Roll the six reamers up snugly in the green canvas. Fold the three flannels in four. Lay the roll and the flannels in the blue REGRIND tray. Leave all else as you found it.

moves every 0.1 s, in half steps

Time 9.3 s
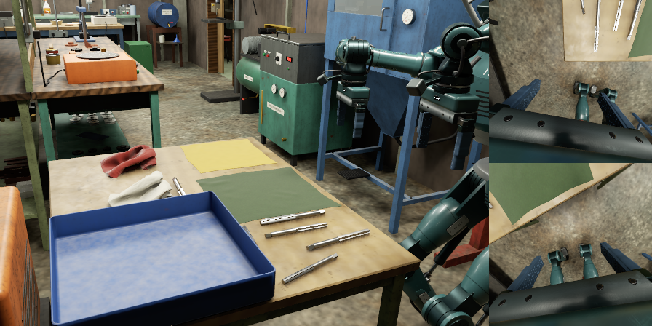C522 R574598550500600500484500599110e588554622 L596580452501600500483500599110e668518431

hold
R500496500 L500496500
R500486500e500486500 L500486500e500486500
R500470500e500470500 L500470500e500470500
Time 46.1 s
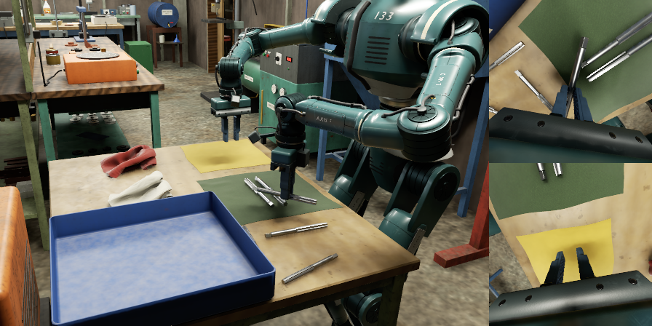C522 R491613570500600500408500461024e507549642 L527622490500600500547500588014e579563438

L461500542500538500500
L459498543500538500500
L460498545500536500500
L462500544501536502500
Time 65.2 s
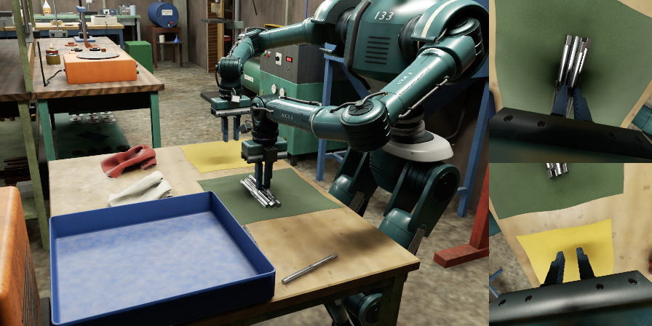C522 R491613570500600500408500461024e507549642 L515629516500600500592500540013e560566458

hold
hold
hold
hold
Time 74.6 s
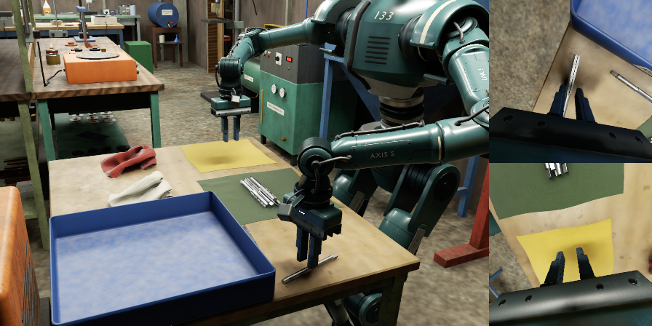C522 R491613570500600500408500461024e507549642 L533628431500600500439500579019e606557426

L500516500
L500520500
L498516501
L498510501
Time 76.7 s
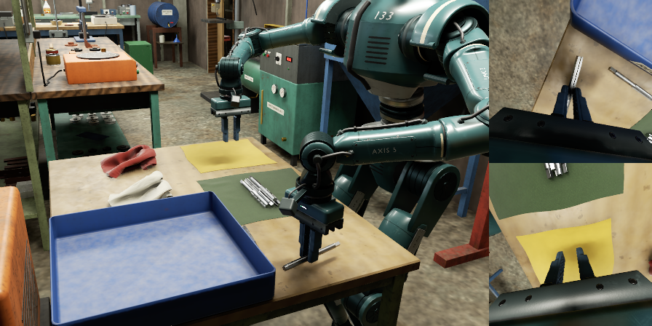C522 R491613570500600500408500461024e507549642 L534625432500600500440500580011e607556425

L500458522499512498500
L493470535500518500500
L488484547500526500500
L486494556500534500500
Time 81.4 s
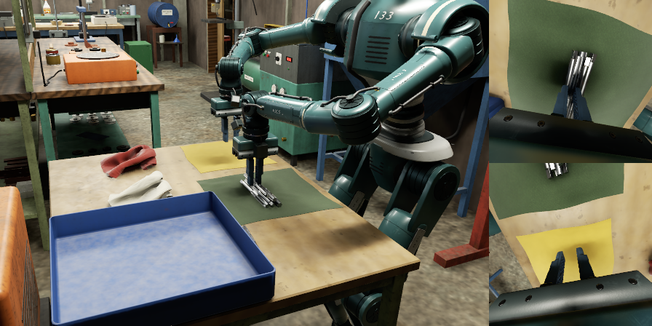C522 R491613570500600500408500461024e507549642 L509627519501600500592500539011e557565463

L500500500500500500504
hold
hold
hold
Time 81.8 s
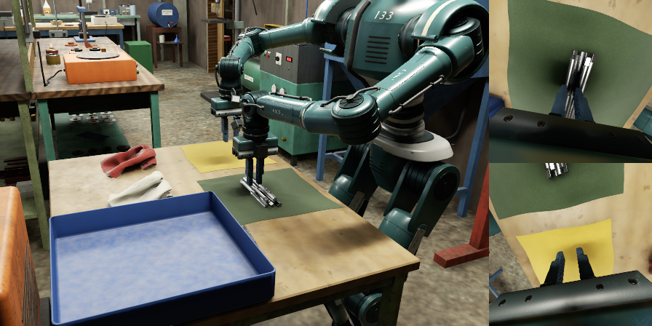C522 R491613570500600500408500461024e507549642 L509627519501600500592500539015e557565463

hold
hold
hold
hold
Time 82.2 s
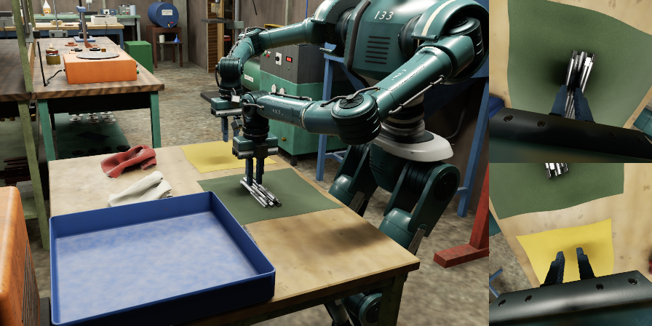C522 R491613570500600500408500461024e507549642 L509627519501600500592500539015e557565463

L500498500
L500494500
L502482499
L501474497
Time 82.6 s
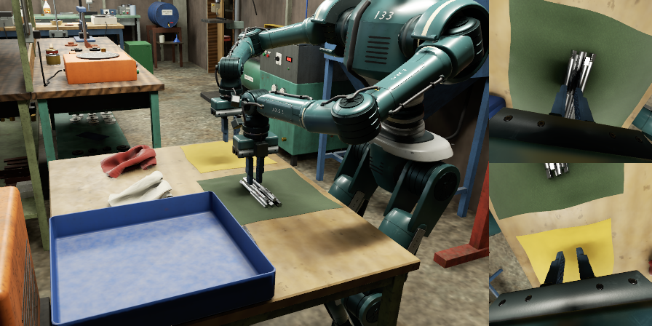C522 R491613570500600500408500461024e507549642 L509626519501600500592500539015e556564462

L499470485
L498472470
L498480447500502500500
L497490428500504500500
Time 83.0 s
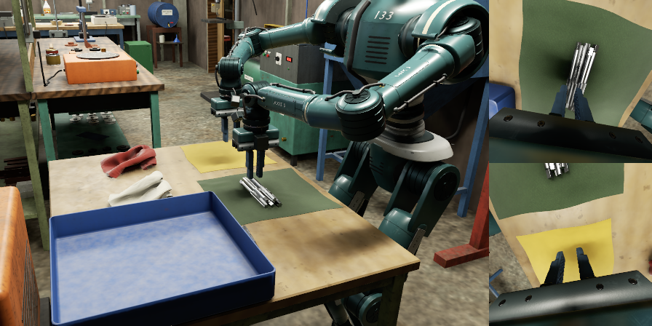C522 R491613570500600500408500461024e507549642 L509620512500600500592500538015e558561457

L496496417500504500500
L496500412500504500500e531482451
L495500411500504500500
L497500410500504500500
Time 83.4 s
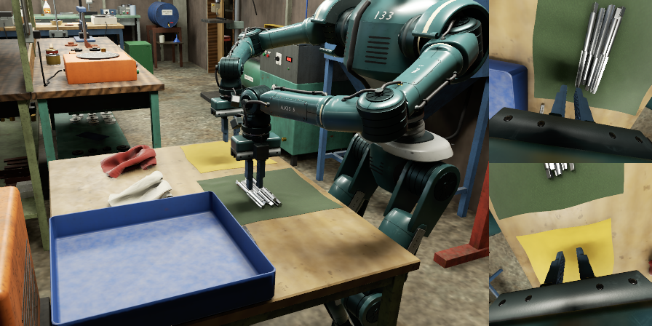C522 R491613570500600500408500461024e507549642 L508619494500600500594500535015e565558447

L497500410500504500500
L497500410500504500500
L495500411498504501500
L495502411498504501500
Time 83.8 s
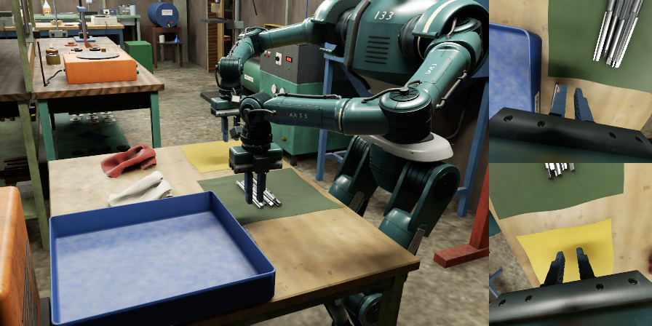C522 R491613570500600500408500461024e507549642 L508619475500600500595500533015e573556439

L495506420500504500500
L497512432
L497522450499502498500
L497530468
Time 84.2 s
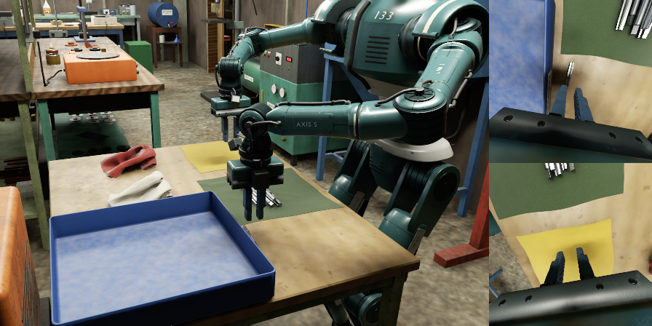C522 R491613570500600500408500461024e507549642 L507622460500600500595500531015e577555436

L497532481
L498530487
L499520494
L501510497
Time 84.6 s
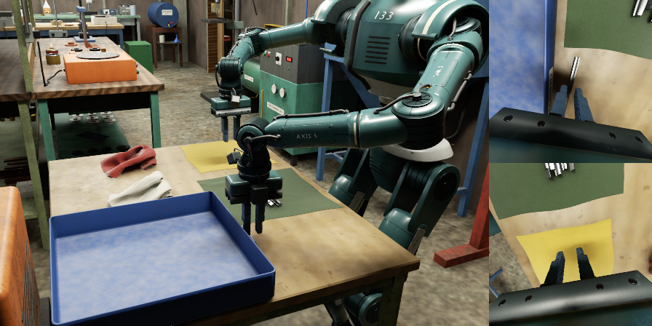C522 R491613570500600500408500461024e507549642 L507628457500600500595500530015e577558437

hold
hold
hold
hold
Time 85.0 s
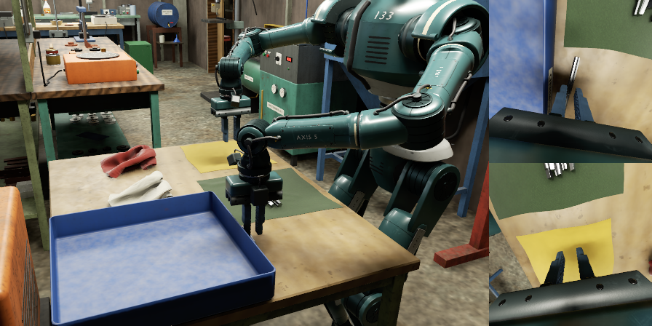C522 R491613570500600500408500461024e507549642 L507628457500600500595500530015e577558437

hold
hold
hold
hold
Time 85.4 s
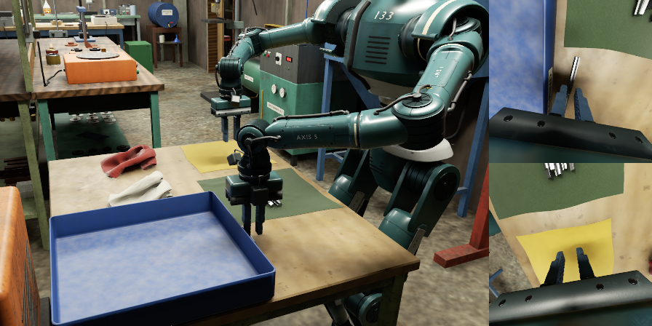C522 R491613570500600500408500461024e507549642 L507628457500600500595500530015e577558437

hold
hold
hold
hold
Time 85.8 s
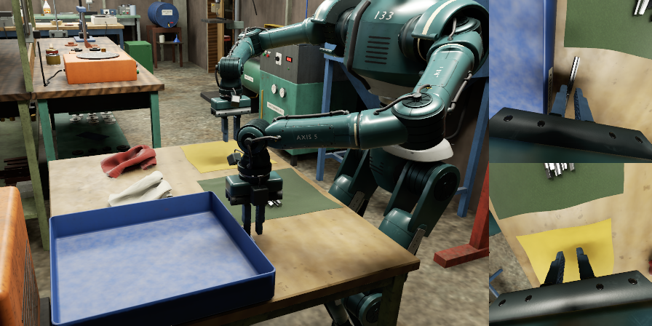C522 R491613570500600500408500461024e507549642 L507628457500600500595500530015e577558437

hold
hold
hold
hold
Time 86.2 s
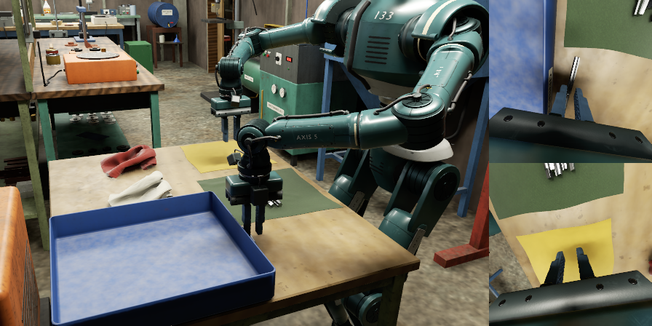C522 R491613570500600500408500461024e507549642 L507628457500600500595500530015e577558437

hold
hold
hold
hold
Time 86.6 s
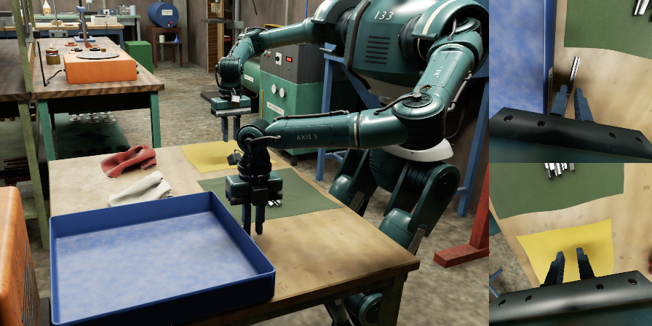C522 R491613570500600500408500461024e507549642 L507628457500600500595500530015e577558437

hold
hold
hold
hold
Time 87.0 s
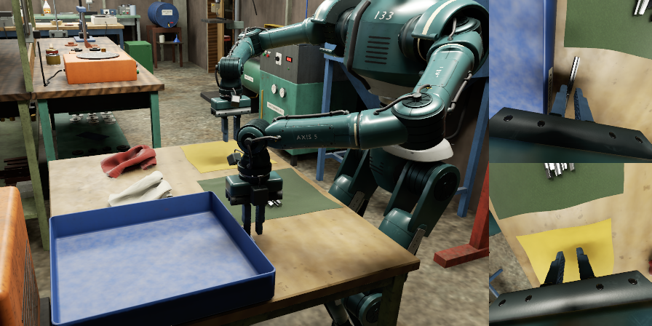C522 R491613570500600500408500461024e507549642 L507628457500600500595500530015e577558437

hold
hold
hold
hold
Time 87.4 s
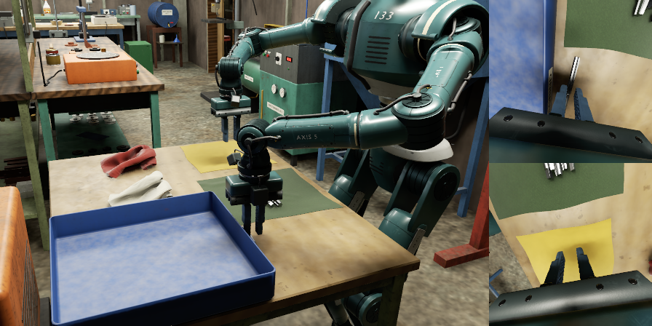C522 R491613570500600500408500461024e507549642 L507628457500600500595500530015e577558437

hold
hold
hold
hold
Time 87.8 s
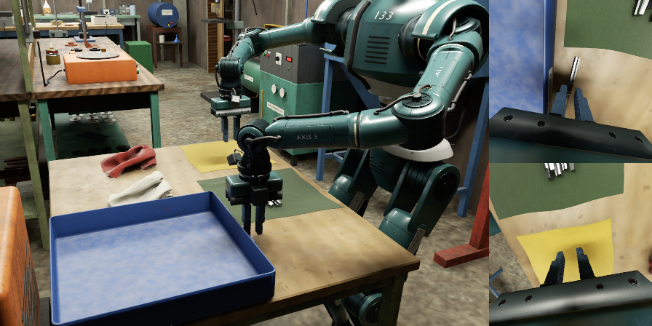C522 R491613570500600500408500461024e507549642 L507628457500600500595500530015e577558437

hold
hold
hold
L500504500500500500507
L500508500
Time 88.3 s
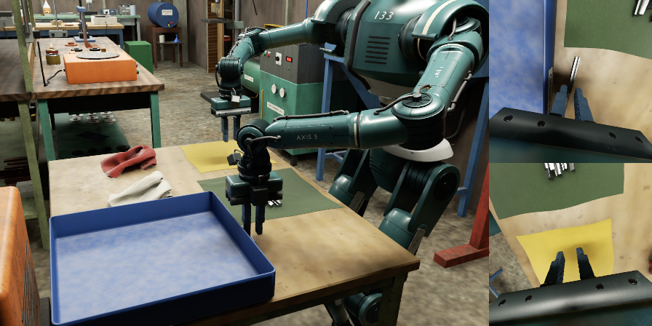C522 R491613570500600500408500461024e507549642 L507628457500600500595500530019e577558437

L500516500
L500520500
L501518502
L501512502
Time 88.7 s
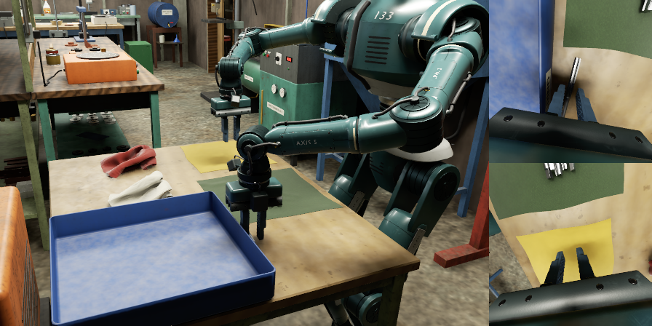C522 R491613570500600500408500461024e507549642 L507632457500600500595500530022e577559438

hold
hold
hold
L498500501500500500478
Le499494498
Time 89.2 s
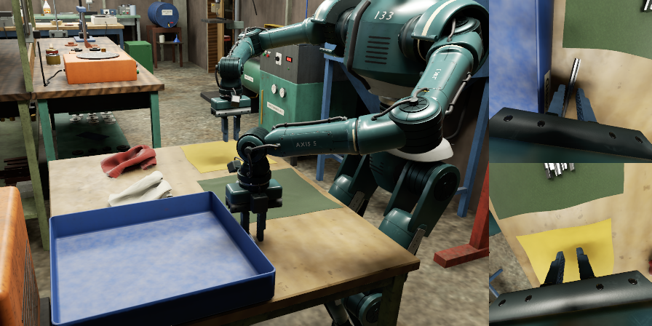C522 R491613570500600500408500461024e507549642 L507633457500600500595500530017e577560438

hold
hold
hold
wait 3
L502496499
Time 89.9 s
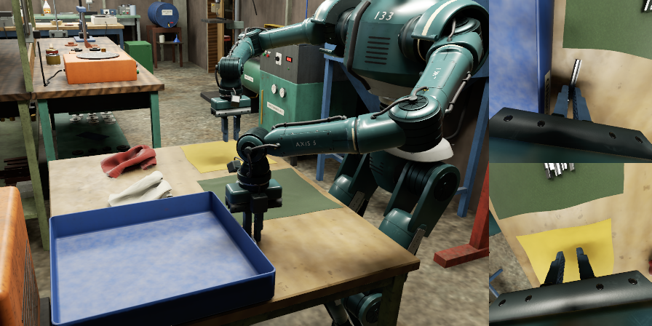C522 R491613570500600500408500461024e507549642 L507633457500600500595500530010e576559438

L502492499
L500480500
L501468502
L504458507
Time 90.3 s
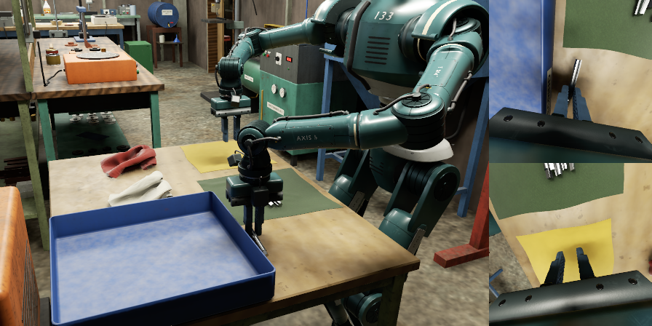C522 R491613570500600500408500461024e507549642 L508628457500600500595500530010e577558437

L504454513
L505462531
L502476553500498500500
L501488573500496500500
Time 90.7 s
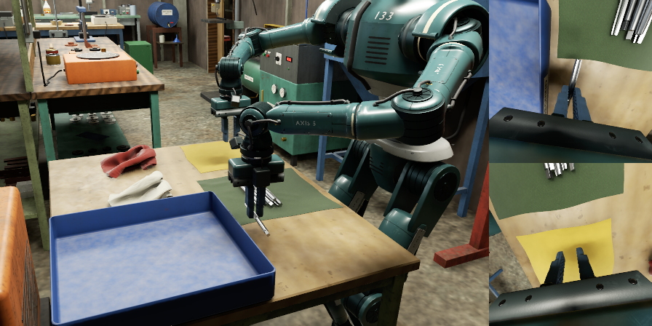C522 R491613570500600500408500461024e507549642 L508621464500600500595500531010e576555436

L502494584e472502521
L504498592500496500500
L502498593
L502498593502496499500
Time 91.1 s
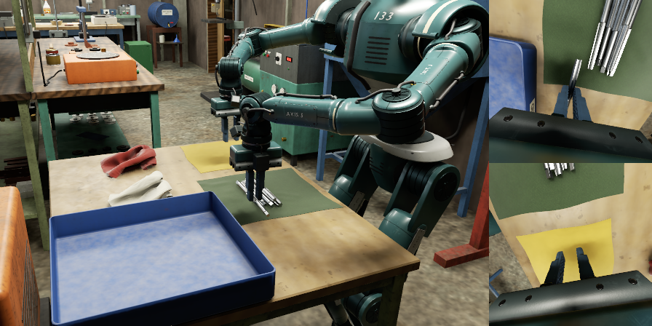C522 R491613570500600500408500461024e507550642 L508620483500600499594500534010e570557442

L500498594503496501500
L500498594501496502500
L502498593
L503500590500498500500
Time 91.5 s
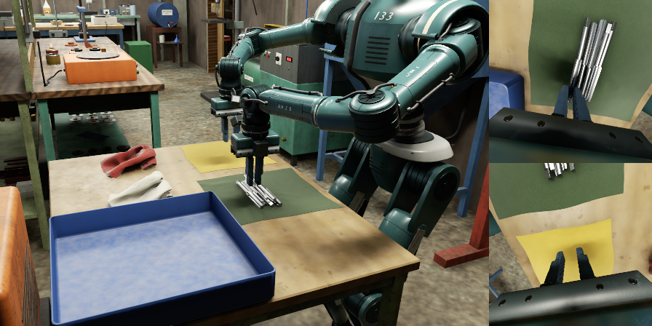C522 R491613570500600500408500461024e507550642 L508620505500600500593500536010e562560451

L504504583500496500500
L502512566
L501518547
L499522525e492506520
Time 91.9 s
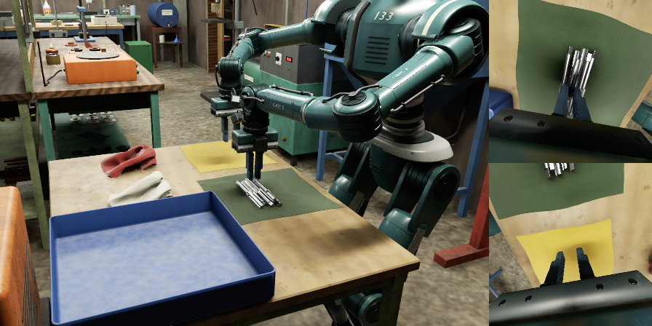C522 R491613570500600500408500461024e507550642 L508622517500600500593500538010e557563461

L500524509e497504508
L501516502500498500500
L500508500
L498502501
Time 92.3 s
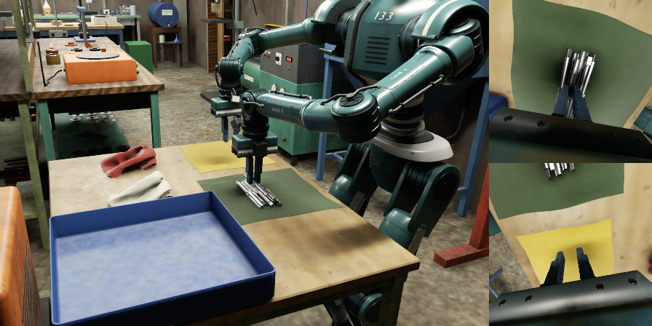C522 R491613570500600500408500461024e507550642 L508626518500600500592500539010e556564462

hold
hold
L502500499
hold
L500502500
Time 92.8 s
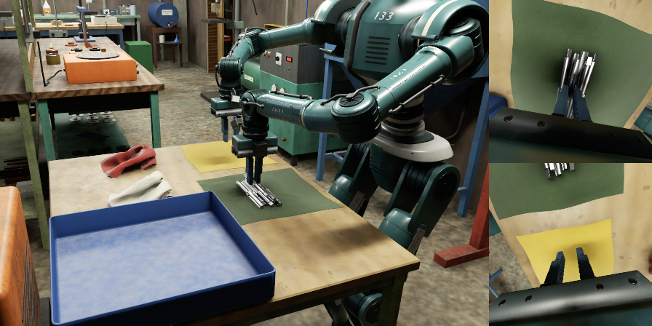C522 R491613570500600500408500461024e507550642 L508626518500600500592500538010e556564462

hold
L500506500
L500508500
L500508500
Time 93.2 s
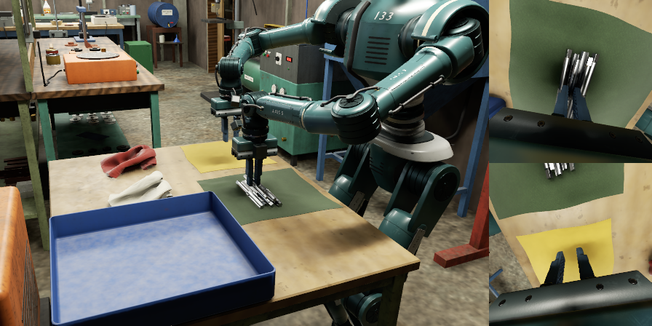C522 R491613570500600500408500461024e507550642 L508628518500600500592500538010e556564462

L500506500
L500506500
L500504500
hold
